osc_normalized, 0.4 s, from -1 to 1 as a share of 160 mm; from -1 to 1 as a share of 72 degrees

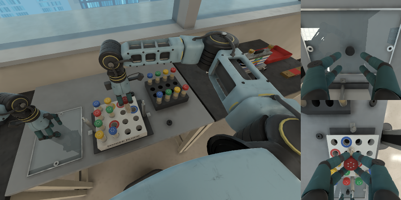R 449 -76 185, 0 -1 -100, -99 13 0, 4, tips 19 -9 129, 19 11 130, -19 13 130, -19 -13 130. L 524 270 68, 0 0 -100, 99 -15 0, 43, tips 19 29 131, 19 -30 131, -19 -30 131, -19 30 131. Base. Camera 120 -33 611, 53 -27 -81, -45 -89 0

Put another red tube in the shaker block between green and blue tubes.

[-0.099, 0.398, 0.001, 0.000, 0.000, 0.000, 1.00, 0.000, 0.000, 0.000, 0.000, 0.000, 0.000, 0.000, 0.000, 0.000, 0.000, 0.000, 0.000, 0.000, 0.004, -0.001, 0.000, 0.000, 0.000, 0.22, 0.000, 0.000, 0.000, 0.000, 0.000, 0.000, 0.000, 0.000, 0.000, 0.000, 0.000, 0.000, 0.000, 0.000, 0.000]
